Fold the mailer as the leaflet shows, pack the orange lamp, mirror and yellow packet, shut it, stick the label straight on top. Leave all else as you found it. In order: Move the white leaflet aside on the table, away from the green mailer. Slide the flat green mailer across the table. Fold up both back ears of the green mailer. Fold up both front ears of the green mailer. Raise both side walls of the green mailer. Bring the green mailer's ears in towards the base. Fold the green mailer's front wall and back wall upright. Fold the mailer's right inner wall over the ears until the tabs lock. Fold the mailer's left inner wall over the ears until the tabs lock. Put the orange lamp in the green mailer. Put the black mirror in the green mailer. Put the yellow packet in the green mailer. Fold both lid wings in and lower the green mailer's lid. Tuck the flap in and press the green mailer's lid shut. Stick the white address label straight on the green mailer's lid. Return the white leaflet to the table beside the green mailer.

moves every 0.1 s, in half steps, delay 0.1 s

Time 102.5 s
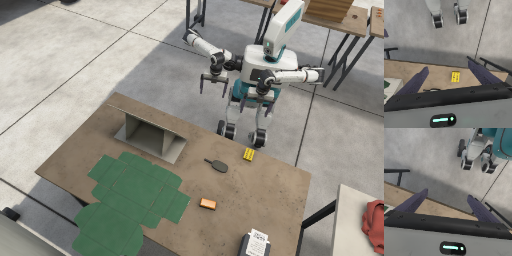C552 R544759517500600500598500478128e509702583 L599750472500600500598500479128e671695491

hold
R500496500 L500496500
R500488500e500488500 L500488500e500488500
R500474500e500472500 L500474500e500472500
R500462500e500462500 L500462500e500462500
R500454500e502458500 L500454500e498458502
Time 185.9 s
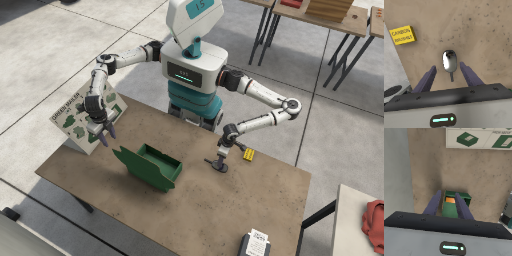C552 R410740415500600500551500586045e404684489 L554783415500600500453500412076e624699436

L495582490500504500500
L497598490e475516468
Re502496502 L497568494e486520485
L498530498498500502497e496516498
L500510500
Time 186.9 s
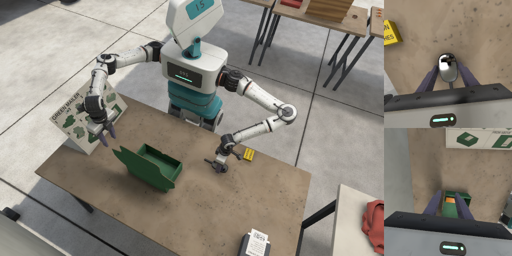C552 R410740415500600500551500586045e405683490 L553801413500600500451500413064e619702431

hold
L500500500500500500497
hold
L500500500500500500497
hold
L500500500500500500497
L500500500500500500497
L500478500500500500497
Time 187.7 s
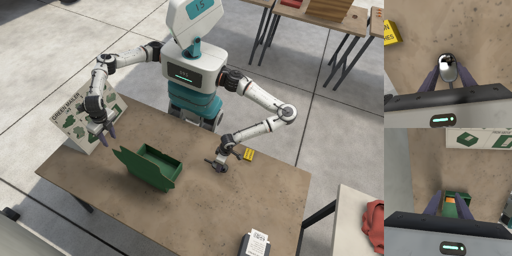C552 R410740415500600500551500586045e405683490 L553801413500600500451500413057e620702431

L500442500500500500497
L500436500500500500497
L500466502500500500497
L500492500500500500497
L500500500500500500497
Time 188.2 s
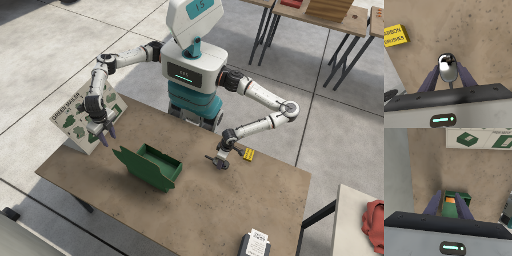C552 R410740415500600500551500586045e405683490 L553791413499600500451499413057e622701434

L500500500500500500497
L472490501500500500497
L426472500500500500497
L391458497e411474421
L381454498e396470422
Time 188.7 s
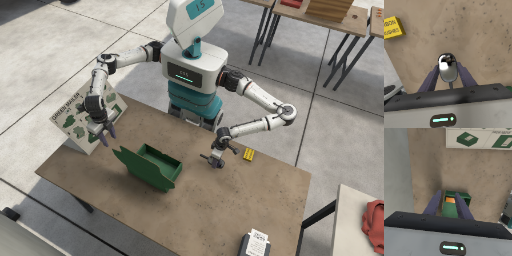C552 R410739415500600500551500586045e405683490 L540786413500600500451500413057e611698423

L381454500e393470435
L381454500e390472447
L379460500e387476457
L377472500e380486466
L375482499500502502500e379490476
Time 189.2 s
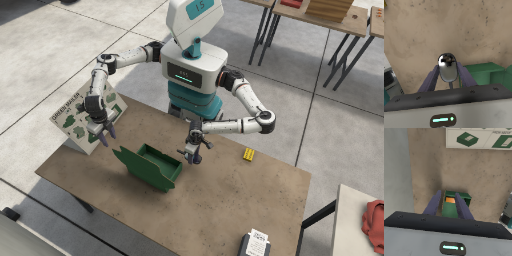C552 R410740415500600500551500586045e405683490 L510775413500600500451500413057e586692411

L375492499500502502500e378498486
L375500499e379506496
L375502499e382510506
L385520500498500502497e389516515
L405554498498500502497
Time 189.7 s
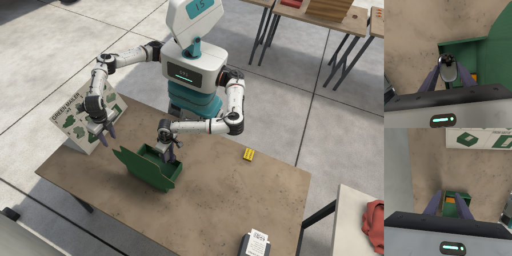C552 R410740415500600500551500586045e405683490 L473775413500600500451501413057e546693409

L437588496498502502497
L474612497498500502497
L496604496498500502497
L504566496498500502497e494534503
L504530498498500502510e500510500
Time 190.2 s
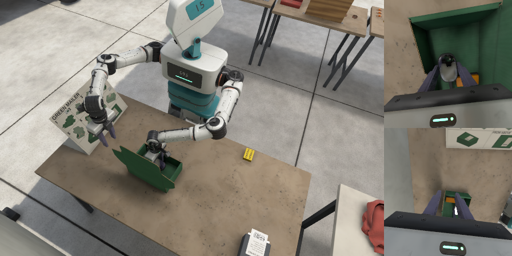C552 R410740415500600500551500586045e405683490 L464799413500600500450500413057e535707412

L502510500e500502500
hold
hold
hold
hold
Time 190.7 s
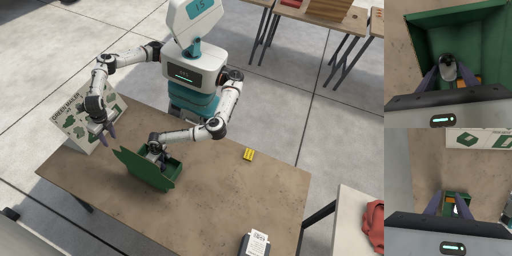C552 R410740415500600500551500586045e405683490 L464800413499600500450499413067e535707412

L502472498
L502422498
Re500500500 L512394501502500500500e527440489
L537396506502500502500e549440485
L567424509502498504526e581452482
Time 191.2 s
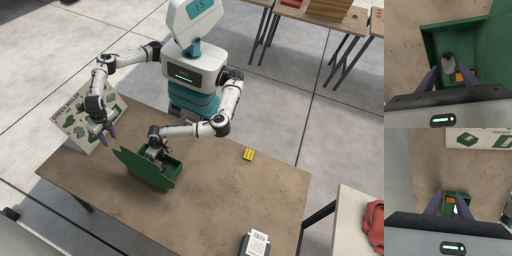C552 R410739415500600500551500586045e405683490 L468780414498600500450499413067e542696410

L598460512505498506500e609470483
L616488514505498506500
L620496516505496506500
L622496518505496506500
L622498518505496506500
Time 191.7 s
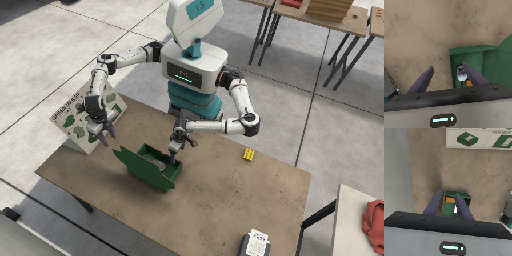C552 R410739415500600500551500586045e405683490 L498774417492600502453498412093e577692408

L620498516507498505500
L620498516507498505500e636512556
L622498518504496504500e634512573
L622498518504496504500
L622500516505498506500
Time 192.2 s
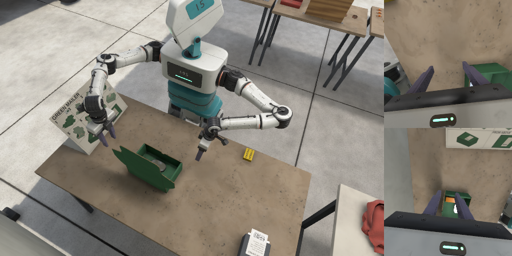C552 R410739415500600500551500586045e405683490 L531773422485599506456499410093e615697426

L622502516505498506500
L620508518504498504500
L621516520504498502500e571538640
L621522520504498502500
L620524518502498502500
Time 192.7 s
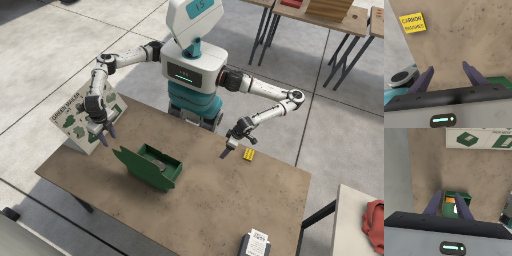C552 R410740415500600500551500586045e405683490 L563775426479597509458499409093e638706464

L622524518502498502500
L621524520502498502500e505514612
L621524520502498502500e498512599
L618526518502498502500e494504579
L592520515e493502549
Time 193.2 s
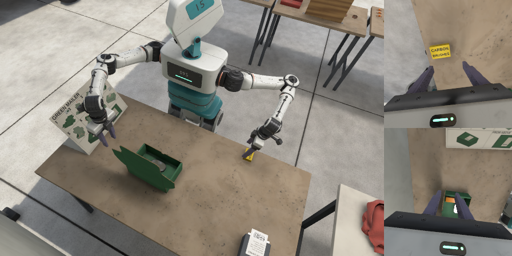C552 R410740415500600500551500586045e405683490 L596782431476596510460499409093e640709494

L545508507e496502519
L510502501e500496500
Le502494498
hold
L500500498500500500500
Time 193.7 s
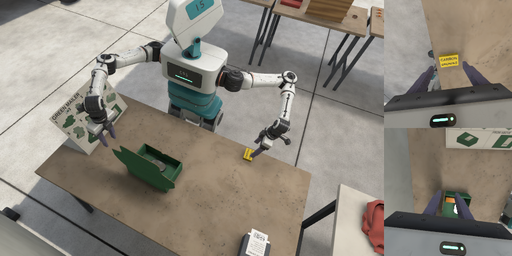C552 R410740415500600500551500586045e405683490 L601783432476597510460500409093e640709497

hold
hold
L486554501500502500497e501508488
L472602505e501514474
L478586504e502510476
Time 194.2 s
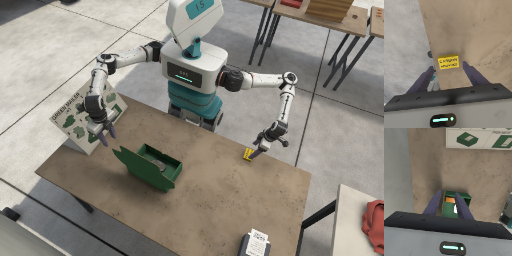C552 R410739415500600500551500586045e405683490 L599791433476596511459500409093e640710495

L488546503e501504490
L494518505500500500497e500504496
L498504500500500500497
L500500500500500500497
L502500500500500500497
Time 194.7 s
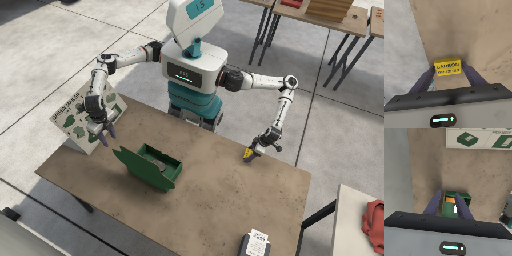C552 R410740415500600500551500586045e405683490 L597800433476596511459500409086e640711491

L502500500500500500497
L500500500500500500497
L500500500500500500497
L500500500500500500497
L500498500500500500497
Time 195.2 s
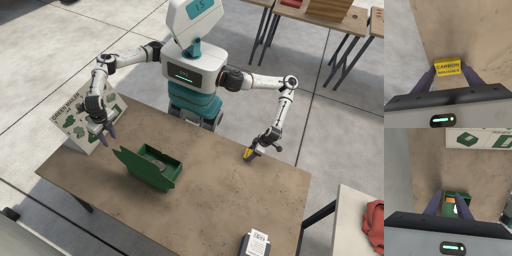C552 R410740415500600500551500586045e405683490 L597800433476596511459500409078e640711491

L500500500500500500497
L500500500500500500497
L500500500500500500497
hold
L500494500500500500497
L500462500500500500497
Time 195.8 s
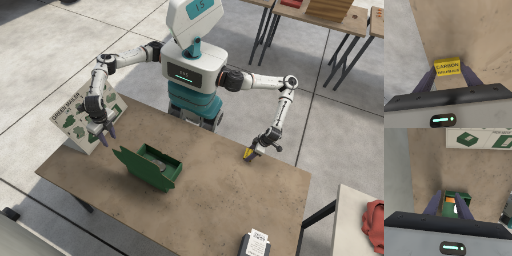C552 R410740415500600500551500586045e405683490 L597800433476596511459500409074e640711492

L500432500500500500497e500490518
L500448502500500500497e497500514
L500482502500500500497e498500504
L500498498500500500497e500500498
L500500500500500500497
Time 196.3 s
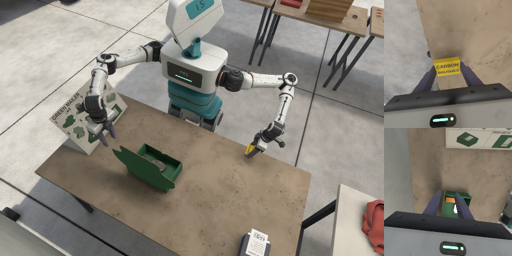C552 R410739415500600500551500586045e405683490 L597790433476597511459500409074e640710494

L500500500500500500497
L500500500500500500497
L500500500500500500497
L471494493500492500497
L420486482500476500497
L383480474500468500497e503506431
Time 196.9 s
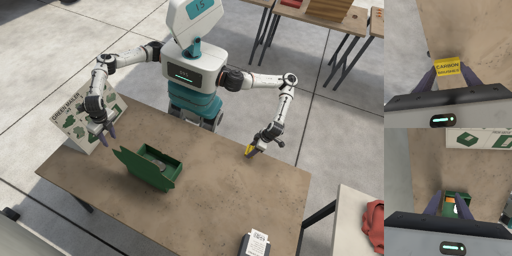C552 R410739415500600500551500586045e405683490 L595790433476597510461500408074e640710493

L374478471500464500497e499506412
L374478471500462502497e493494396
L374478471500462502497e484486379
L374478471500464502497
L374476471500464502497
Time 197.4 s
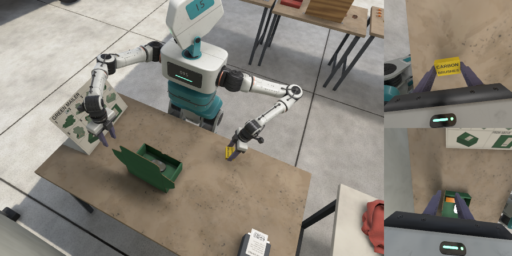C552 R410739415500600500551500586045e405683490 L558784424475597501496500400074e637707459

L374476471500462502497
L376478470500462502497
L376480466500460502497
L375484460500458502497e372450386
L377486454500458502497e366456407
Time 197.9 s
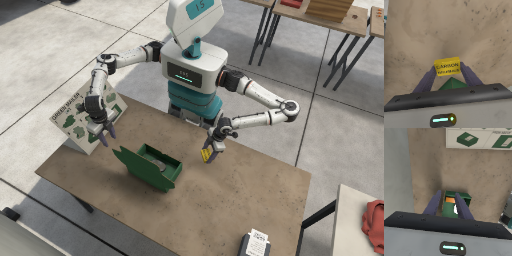C552 R410740415500600500551500586045e405683490 L528779417476597493528500404074e617696428

L381486452498456502500e366468429
L380488450498454502500e364480446
L380490448500454502500e363490460
L380490448500454502500e365494474
L382492450498454502500e368498487
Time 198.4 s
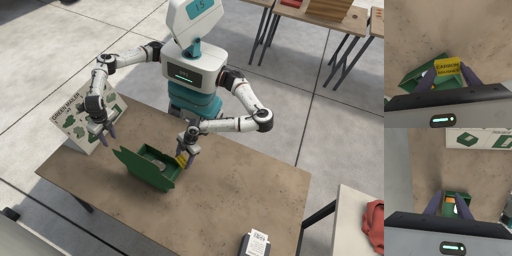C552 R410739415500600500551500586045e405683490 L491775403481597483567500426074e572688408

L392510451498458502500e377514496
L409544451500466502500e392534503
L435580454500476502500
L464608461498490502497
L485600473498498502497
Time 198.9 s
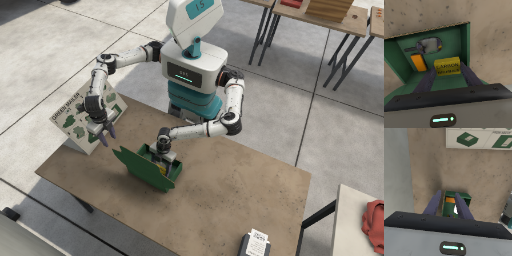C552 R410740415500600500551500586045e405683490 L467787392487597479587500450074e545699409

L497566486498500500497
L501530494498500500510
hold
hold
hold
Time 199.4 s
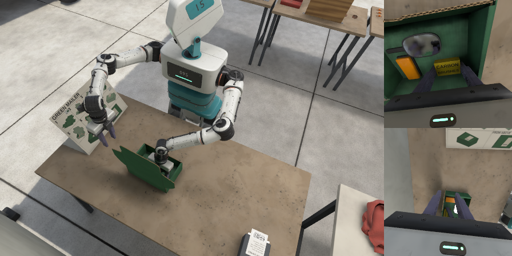C552 R410740415500600500551500586045e405683490 L466799390487597478587500450074e543704410

hold
hold
L502474504e504476498
L507426511e518446496
L516392518500504500500
